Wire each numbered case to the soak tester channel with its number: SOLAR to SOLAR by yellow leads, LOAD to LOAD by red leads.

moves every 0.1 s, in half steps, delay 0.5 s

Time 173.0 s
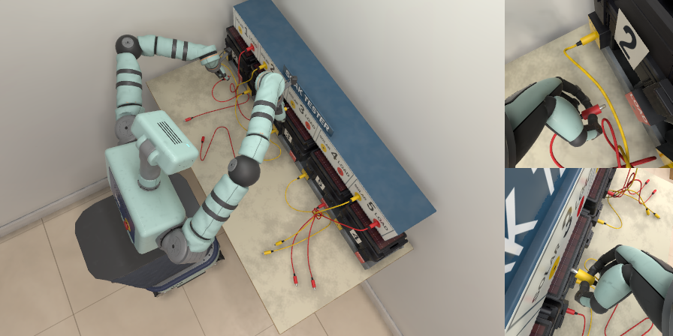C567 R533760414512579560520557421001t516529590i516547591m505538552e497719337 L481804479557578475549443434002t515472590i516453591m505463553e395739463

Rt501510495 L499496497t501486493i503513492
Ri501490494m500500501 Lt500488495i502512494
hold
Ri499489493 Lt501488494
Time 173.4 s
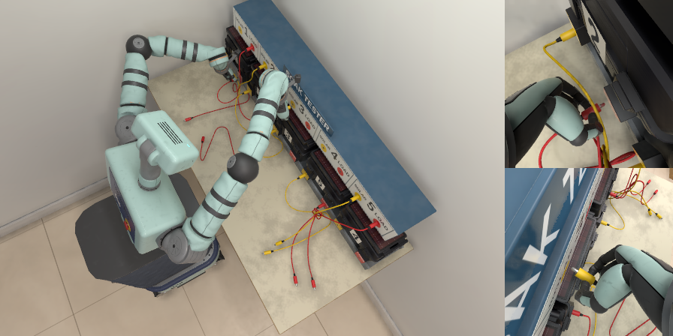C567 R534760415513579560520557420000t517530590i516547591m505538552e496721339 L487806478557578475550443435001t516471590i516453591m505463553e401739463

R497498492
L498494495
R499498493
Ri502490495 L499496497
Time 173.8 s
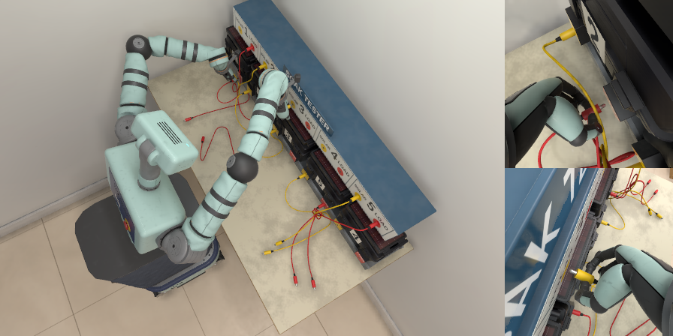C567 R534760415513579560520557420001t516529590i519548591m505538552e496721339 L487806478557578475549443435002t515472590i517452592m505462552e402739463

hold
hold
R498496495500492500500 L500496500
R498496495500482500500 L503496503
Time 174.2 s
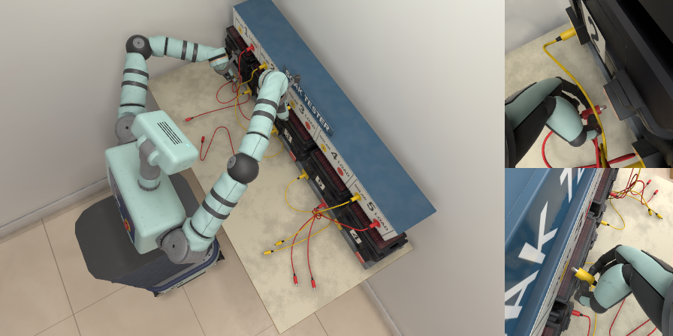C567 R534760414513579560520557420001t517529590i515548591m505538553e497721338 L487805477557578475549443435002t514472590i517452592m505462552e401739463

R498496495502476501500 L507496505
R498496495502474501500 L507496503
R498496495499476502500 L506496501
R498496495500480500500 L506494501t502487494i501513492m500501501
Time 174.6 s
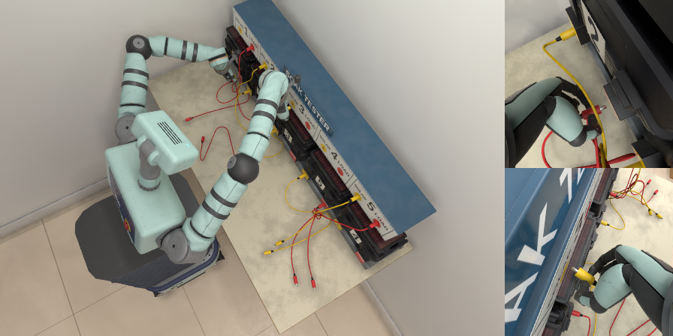C567 R534760414513579560521557421001t517529590i516548591m505538553e497721338 L487806478557578475549443435002t514472590i517452592m505462552e401739463

R499496497500486500500 Lt503484492i502515490
R500498496 Lt504482490i503518488
Lt505480488i505519486
Lt505478485i506522483
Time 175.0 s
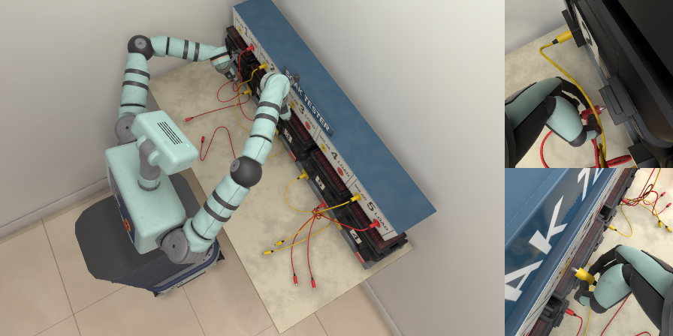C567 R534760414501579562535558426001t517529590i516548591m505538553e499720335 L488806479557578475550443435002t514472590i517452592m505462552e403739463

Lt505475483i506524480
Lt504478485i505521483
L499496497t503481489i504518488m500499499
R497496497 Lt503485492i503514491
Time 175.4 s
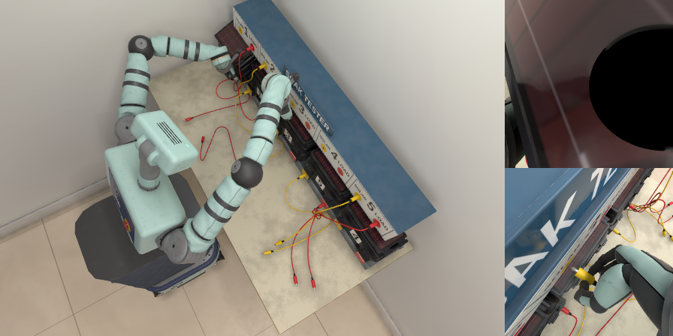C567 R534760414496579561541557429001t517529590i516548591m505538553e500720335 L488806479557578475550443435001t513471591i515452593m505463553e404739463

Lt503487493i503513492
R501498498
R504498500
R506498501
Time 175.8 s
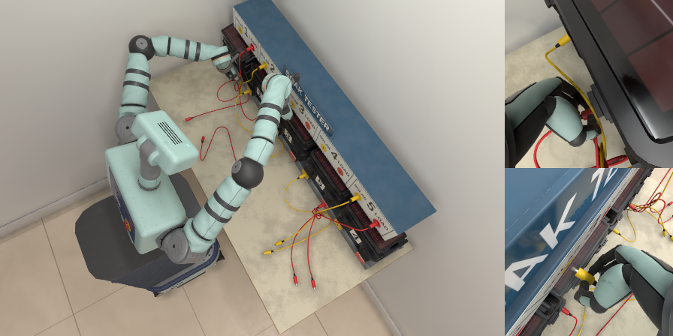C567 R534760414496579561540557429001t517529590i516548591m505538553e500720334 L489806479557578475549443435001t513471591i515453592m505462552e404739463

R506498501
R506496501
R505496498
Rt500513493i502487492
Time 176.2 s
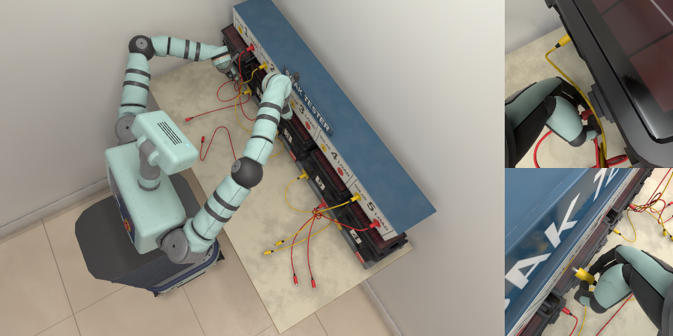C567 R534760415496579561540557429001t517529590i516548591m505538553e499720335 L489805479557578475549443435002t514472591i515453592m505462552e404739463

Rt501515492i503485490
Rt502517490i504483488
Rt502519489i503481486
Rt503521486i505479483
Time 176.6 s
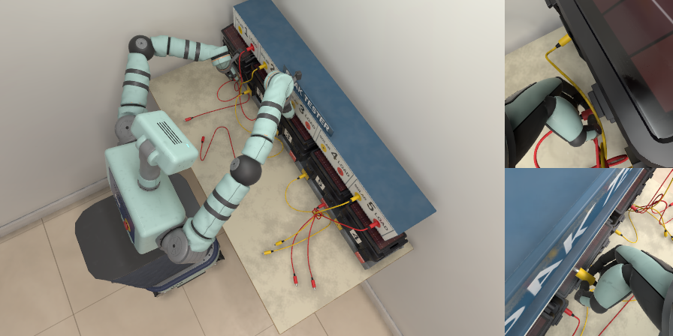C567 R536760416496579561540557429001t516529590i515548591m505538553e499722338 L489805479557578475549443435002t514472591i515453592m505462552e404739463

hold
R501496498500504500500t504522486i506478483
R503490497503514499500t504521486i505481485
R506488496503518497500
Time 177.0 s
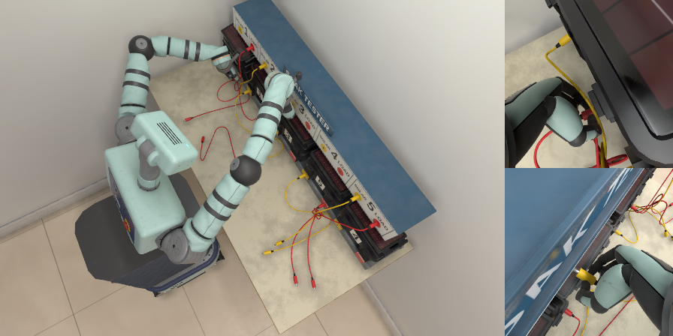C567 R536760416496579561540557429000t515530590i516548591m505538553e499722338 L489805479557578475549443435002t514472591i515453592m505462552e404739463

Rt504522484i505481484 L500496496
R508492492501504498500t504522482i505480482
hold
Rt505523481i506479481
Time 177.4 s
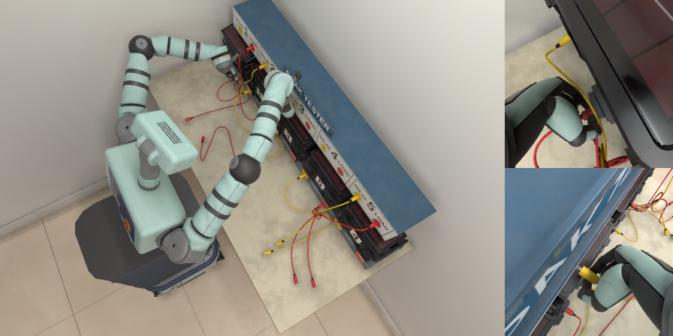C567 R535760417497579561538557428000t515534589i516542590m505539551e498723338 L489806480557578475549443435002t514472591i515453592m505462552e404739463

Rt505522483i505481483
Rt504520486i504483486
R507496490503498497500t503515490i503488490m500499503
R507498490506494492500t503514491i503488491m500499504
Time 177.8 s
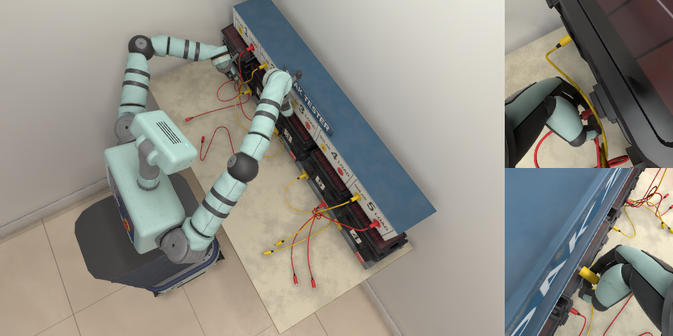C567 R536759417502579562534558426000t514535590i516542591m505539551e497723340 L489805479557578475549443435002t514472591i515453592m505462552e404739463

R507498490507490488500i503489491m500499504
R507498490509486484500t503516489i503487489m500499504
R507500490509486484500
R508498492508488486500
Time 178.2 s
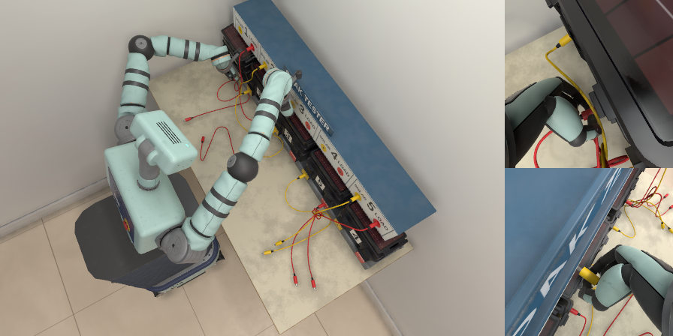C567 R536759417502578562534558426000t514535591i516542592m505539551e497723340 L489806479557578475549443435002t514472591i515453592m505462552e404739463

R507496494507492490500t504515490i503488490
hold
hold
R504492495497496507500
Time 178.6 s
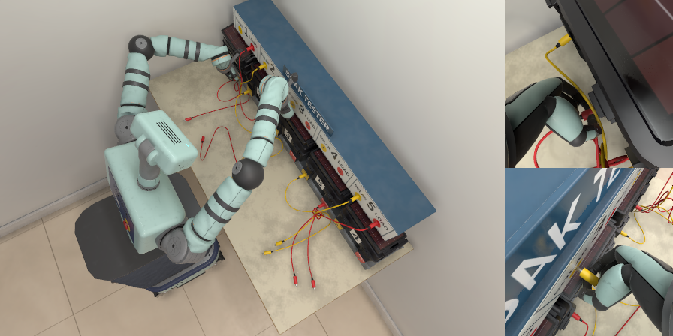C567 R536761416504574567548557433000t513535591i516542592m505538553e502719331 L489806479557578475549443435002t514472591i515453592m505462552e404739463

R505492493491492516500
R505492493487490520500
R504492495486490522500
R506492496486490522500
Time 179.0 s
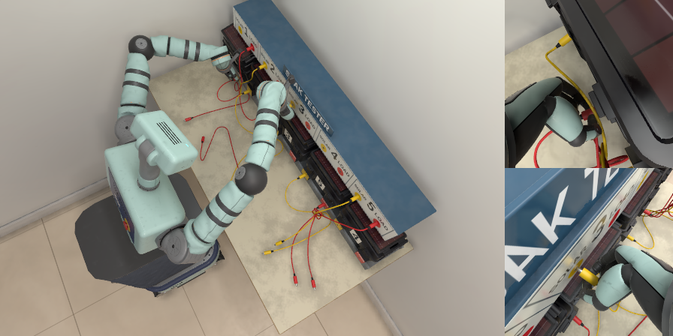C567 R537761416505572569552557437000t513535591i516542592m505538553e503718329 L489805479557578475549443435002t514472591i515453592m505462552e404739463

R504494495488492519500
R504494495495496511500
R504496495498498504500
R503498493499498502500
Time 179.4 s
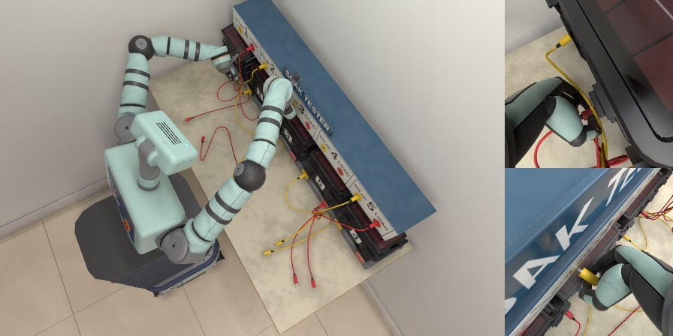C567 R536760416492577563549558435000t513535591i516542592m505538553e502720333 L489805479557578475549443435002t514472591i515453592m505462552e404739463

hold
hold
R503502493503504493500
R502502494508508486500
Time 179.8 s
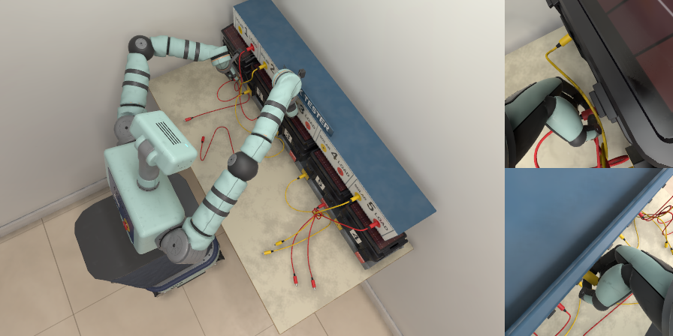C567 R536759416481580557546559433000t513535591i516542592m505538553e497728343 L489805479557578475549443435002t514472591i515453592m505462552e404739463

R502502494509508484500
R502500496509506484500
R503498497508506486500
R505498498507504490500
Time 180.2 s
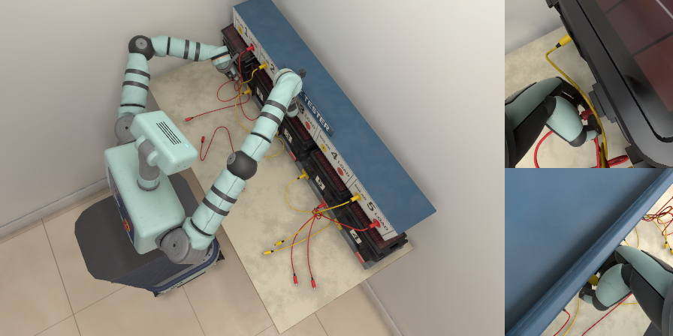C567 R536760416481580557546559433000t513535591i516542592m505538553e496730345 L489805479557578475549443435002t514472591i515453592m505462552e404739463

R507496499504502495500
hold
R508496497
hold
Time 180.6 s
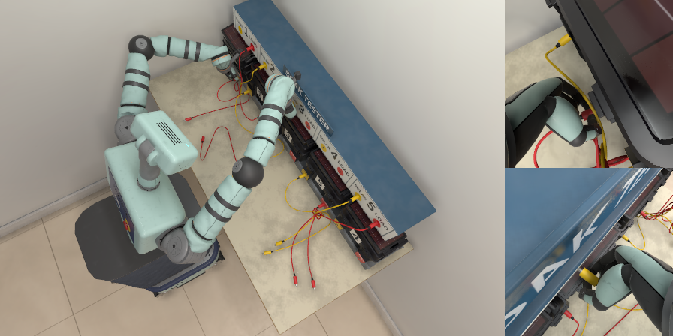C567 R537761416493578563549557434000t513535591i516542592m505538553e501722336 L489806479557578475549443435002t514472591i515453592m505462552e404739463

hold
R507498499
R508498501
R510500502
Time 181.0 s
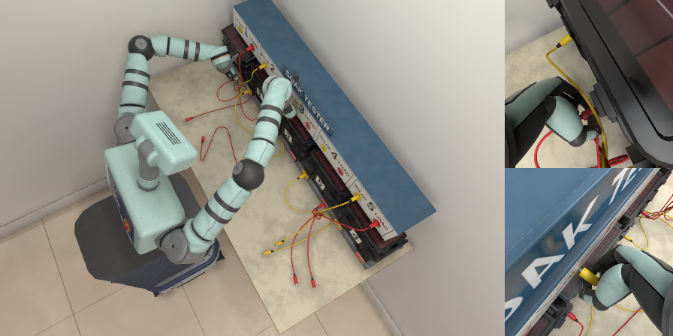C567 R537761417497576565550557435000t513535591i516542592m505538553e501721334 L489805479557578475549443435002t514472591i515453592m505462552e404739463

hold
R513502501
R513500499
R513498499
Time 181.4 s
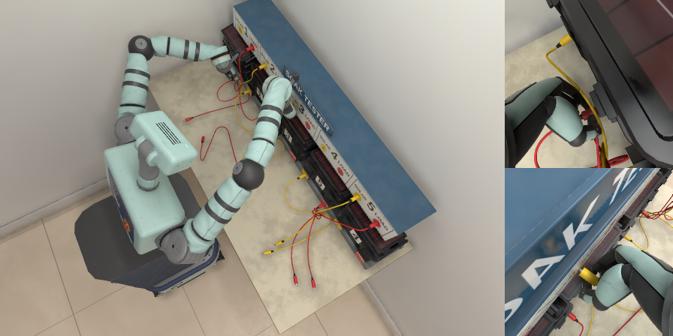C567 R537761417497576565550557435000t513535591i516542592m505538553e501721334 L489805479557578475549443435002t514472591i515453592m505462552e404739463

R510496498
R509496500
R509498500
hold
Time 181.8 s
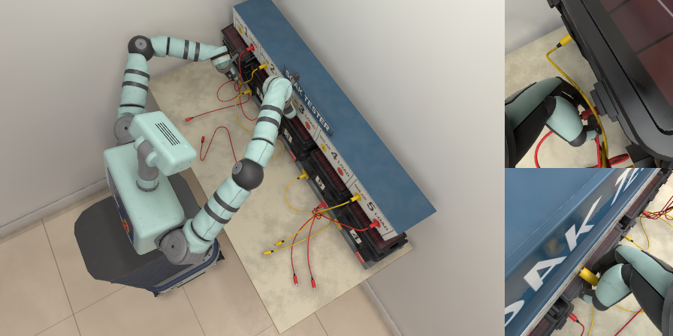C567 R538761417497576565550557435000t513535591i516542592m505538553e501722335 L489805479557578475549443434002t514472591i515453592m505462552e404739463

hold
L505498498
L510498498
L512496498
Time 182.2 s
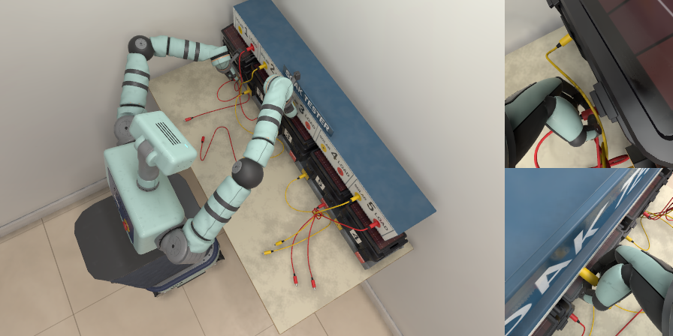C567 R538761418497576565550557435000t513535591i516542592m505538553e501722335 L489805479557578475549443435002t514472591i515453592m505462552e404739463

L513496501
L514496502t503484491i503515490m500501501
L514496504t504482490i504518488
Lt504480488i504520486
L507494503t505478486i505522483
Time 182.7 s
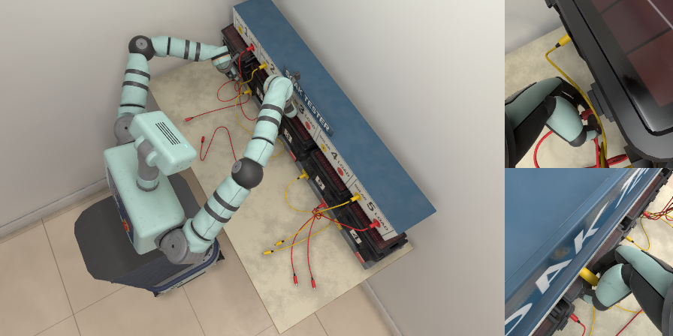C567 R538761418497576565550557435000t513535591i516542592m505538553e501722336 L489805479557578475549443435002t514472591i515453592m505462552e405739463

L506494501t506476484i506523481
L508494497t506475482i506524479
L509498495e512494497
L506502496
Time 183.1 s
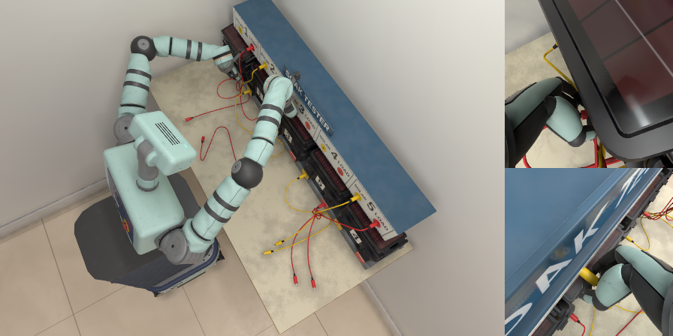C567 R538761418497576565550557435000t513535591i516542592m505538553e501722336 L491805480557578475550443435002t513471590i515452593m505462552e407739463

L505502498
L504502502
L502500505
L502498505
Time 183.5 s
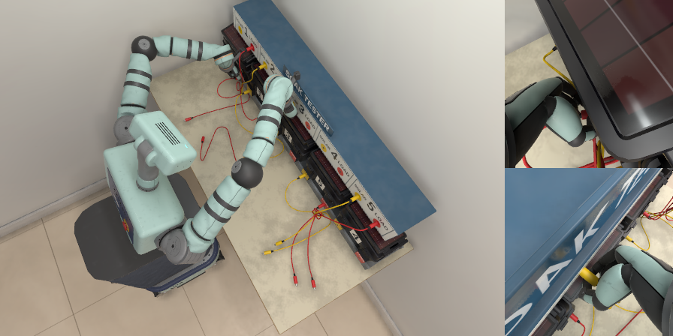C567 R538761418497576565550557435000t513535591i516542592m505538553e501722336 L492805480557578475550443435001t512471591i515452593m505463552e407739463

L504496502
L505494498
hold
hold
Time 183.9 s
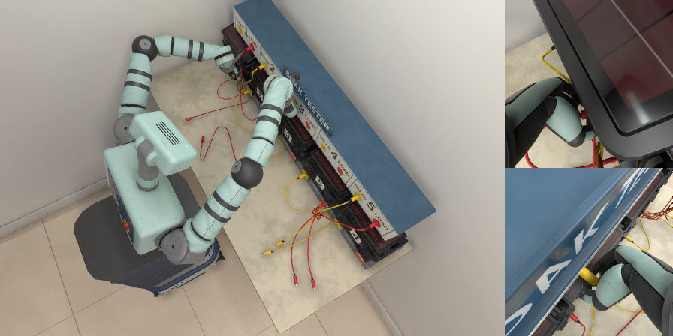C567 R538761418497576565550557435000t513535591i516542592m505538552e501722336 L492805480557578475549443435001t511471591i515453592m505463553e408739462

hold
hold
hold
hold
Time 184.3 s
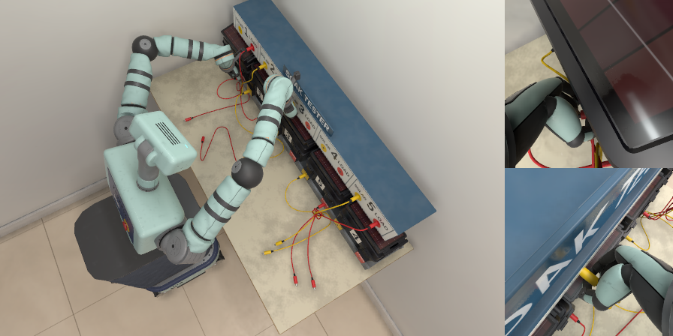C567 R538761418497576565550557435000t513535591i516542592m505538552e501722336 L492805480557578475549443435000t510471591i515453592m505463553e408739462

hold
hold
R501500494t504514491i503489491m500500502 L499498497
R493502491t502504495i501498495m500501504 L494498493
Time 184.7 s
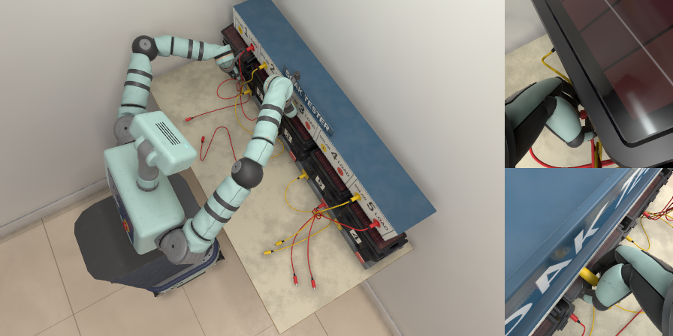C567 R538761418497576565550557435000t513535591i516542592m505538552e501722336 L492805480557578475549443435000t510471591i515453592m505463553e408739462

R484500487t501493499i499510499m500498506 L484496491
R477496483t501487500i498515500m500500506 L471492487t508476483i505522482
R475492483t500488500m500499506 L453488482t507480487i504519486m500499499
R480492485t500490500m500500504 L442486479t507484491i503516490
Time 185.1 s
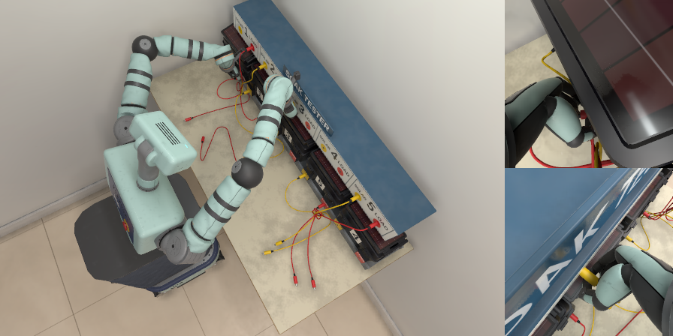C567 R538761418497576565550557435000t513535591i516542592m505538552e501722336 L492805480557578475549443435000t510471591i515453592m505463553e408739462

R490494489t500496500m500500505e496494500 L440490472t507483490
R497496492t500499500m500500503e494496504 L444496467t508481488i504518487
R498492490t500501500e499500502 L453498469t507478486i504520485m500500501
R497488486e504500495 L462500468t508476484i505522483
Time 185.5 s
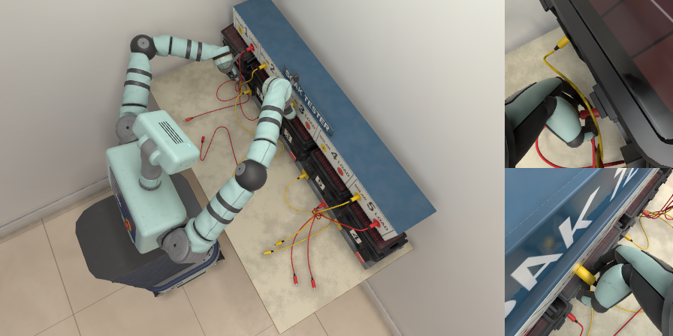C567 R536762416497576565550557435002t515529591i515549591m505537557e502719332 L490805479557578475549443435000t510471591i516453592m505463553e404738463

R496478479t500501500 L473500473t508474482i506523481
R494470469500502500500 L484500482
R488478453497506501500 L491500490t508476483i505522482
R486488437497512503500 Lt507479487i504519486m500500499
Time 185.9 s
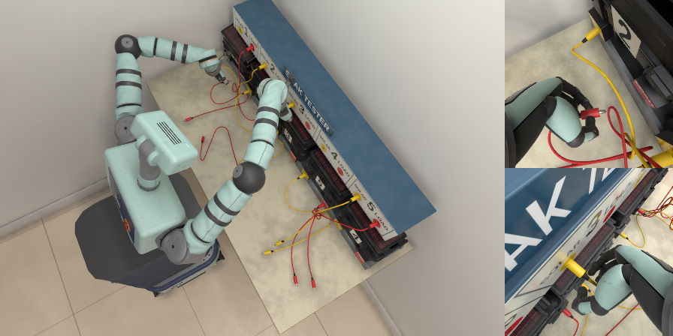C567 R533761414497576565550557435014t515520591i514557592m505537562e501716330 L477804473558578475549443434001t510471591i516453592m505462552e391738462

R492498423493526506500 Lt507483491i503515490m500500498
R498506414488538508500 Lt506486493i502513493m500500499
R502512409487542510500
R507514407485542509500 Li502513492m500500501
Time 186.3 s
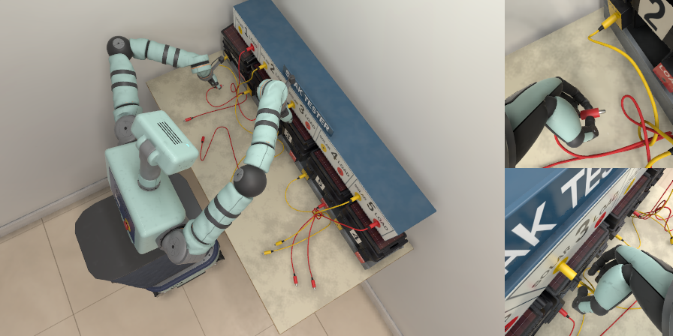C567 R533757410497576565549557435013t515521591i514557592m505537562e502713326 L470805468557578475549443434001t510471591i516454592m505462553e384739462

R511518404485542509500
R513520403486540507500e519504456
R515524400484538506500e521508452
R518526399484536506500e523514451
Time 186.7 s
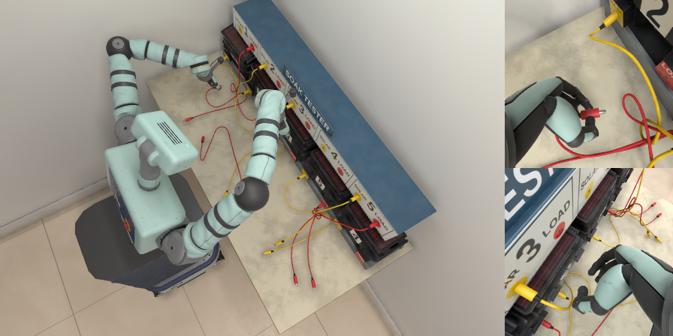C567 R531757395506579561534555424013t515522591i514557592m505537562e503707314 L470805468557578475549443435001t510471591i516454592m505462551e384739462

R520526399485536504500e524520449
R520528399485536504500e524524449
R520528399483534504500e524526449
R520530398483534504500
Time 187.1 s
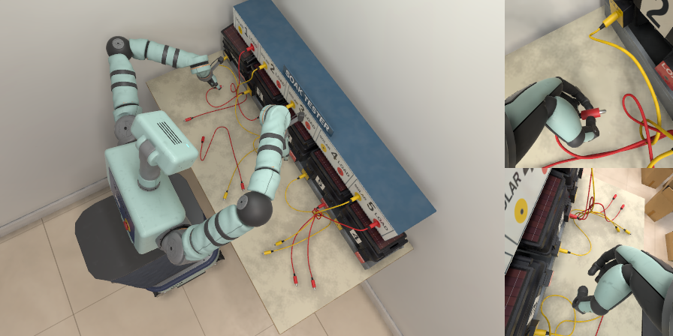C567 R535762371520586547502548412013t515522591i514557592m505537562e506706300 L470805468557578475549443435002t511472591i516453593m505462552e384739462

R522532398483534504500e519528451
R522532398483534504500e516530457
R523532401482534501500e510524461
R525534402480534500500e512530462
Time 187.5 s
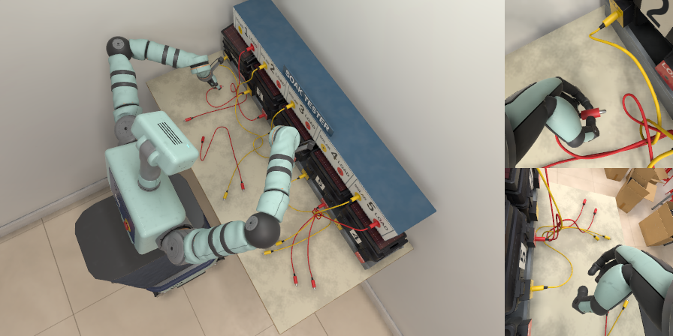C567 R539767352527590534480539410013t515522591i514557592m505537562e510709290 L470805468557578475549443435002t511472591i516453593m505462552e384740462

R524534404480532502500e512532466
R522536405480534502500e507524473
R523536407478534499500e507522479
R524536410478534499500e512530481
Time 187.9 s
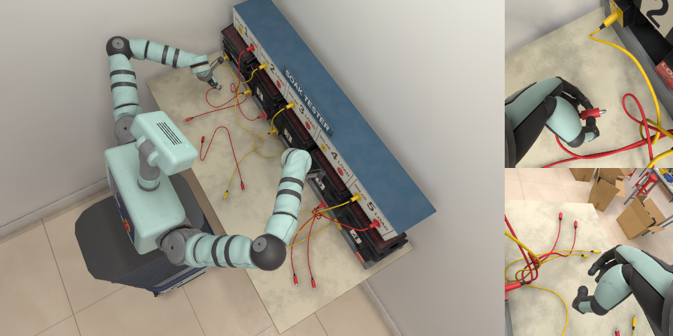C567 R544774329530594515457528414013t515522591i514557592m505537562e513715277 L470805468557578475549443435002t511472591i516453593m505462552e384739462

R524538414477534499500e516532489
R522538418475534498500
R520538424477532499500
R519538432479528498500 L498496499
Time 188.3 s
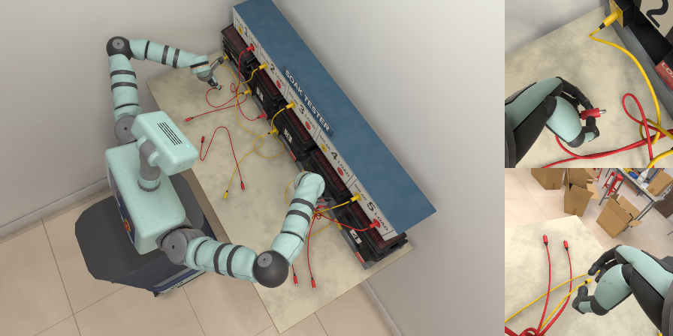C567 R549783308530595494436516425013t515522591i514557592m505537562e515720268 L470805468557578475549443435002t511472591i516453593m505462552e384739462

R512538446486516498500
R508532462494506499500e511534490
R502518479
hold
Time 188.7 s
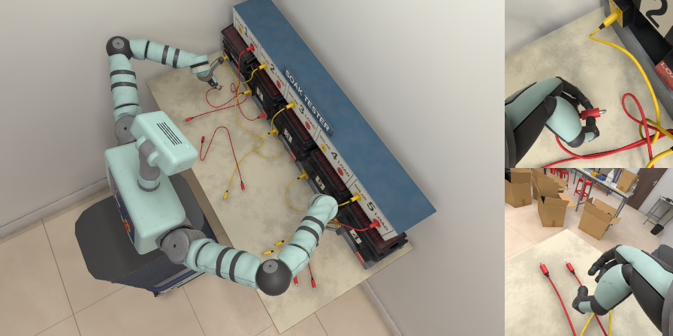C567 R555792288526592470418505443013t515522591i514557592m505537562e517726265 L470805468557578475549443435002t511472591i516453593m505462552e384739462

hold
hold
hold
hold
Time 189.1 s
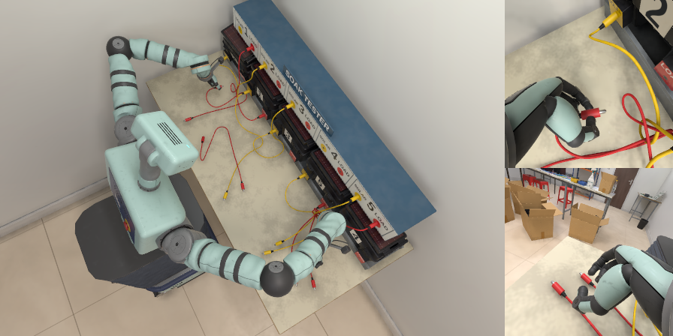C567 R558800276521588457411499454013t515522591i514557592m505537562e520733263 L470805468557578475549443435002t511472591i516453593m505462552e384739462

R499496502 L498498499
R498496504
hold
hold
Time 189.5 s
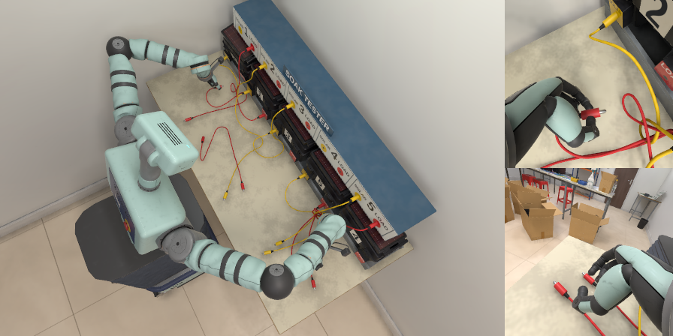C567 R558801275522588457411500454013t515522591i514557592m505537562e520734263 L470805468557578475549443435002t511472591i516453593m505462552e384739462

hold
R501508492501506498500
R505518483501514498500
R506526476500518500500
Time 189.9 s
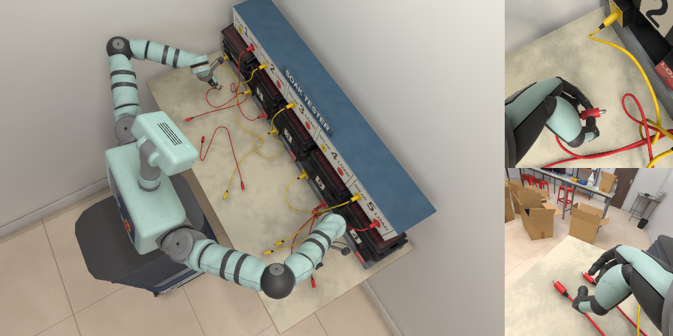C567 R558801275522588457411500454013t515522591i514557592m505537562e520733263 L470805468557578475549443435002t511472591i516453593m505462552e384739462

R506528476500518500500
R506524481500514500500
R505518485501510498500
R505528478501506498500
R506542470
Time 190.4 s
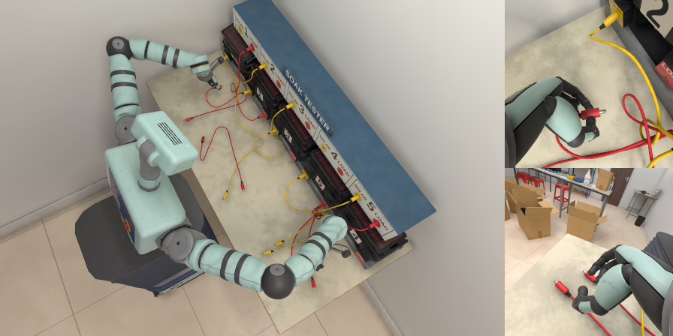C567 R559803274520588456409500459013t515522591i514557592m505537562e520735263 L470805468557578475549443435002t511472591i516453593m505462552e384739462

R504538476
R501526487
R500512496
R499504497
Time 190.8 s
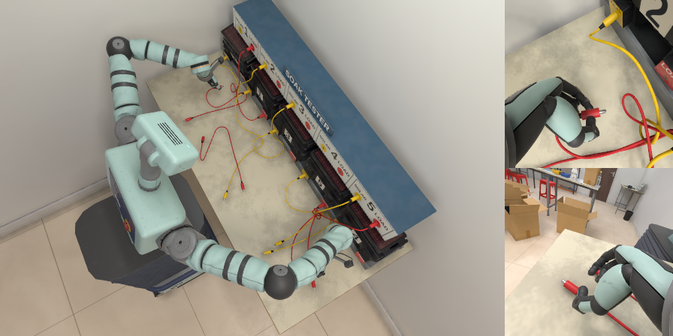C567 R561810269515588454405500470013t515522591i514557592m505537562e522741262 L470805468557578475549443435002t511472591i516453593m505462552e384739462

hold
R498500499
hold
Rt499500500
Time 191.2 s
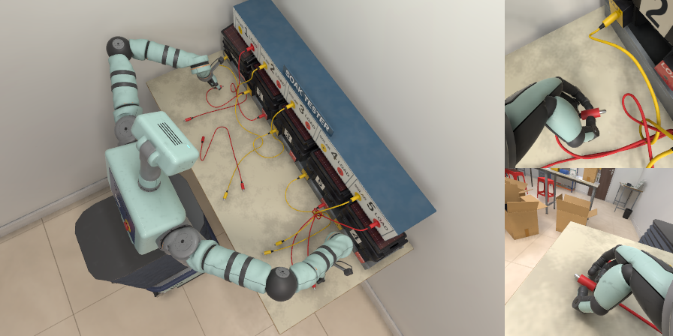C567 R562818265514588454404500471013t515522591i514557592m505537562e523745262 L470805468557578475549443435002t511472591i516453593m505462552e384739462

Rt499503499i500498500
Rt500505500i501495500
L498496499
Ri500496500
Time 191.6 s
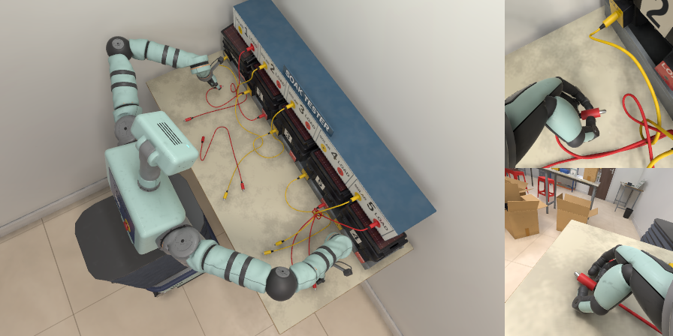C567 R562818265515588454404501470012t515522591i514557591m505537562e523745262 L470805468557578475549443435002t511472591i516453593m505462552e384739462

Rt499499500i500495500
Rt499497500
Ri500496500
Ri500495500
hold
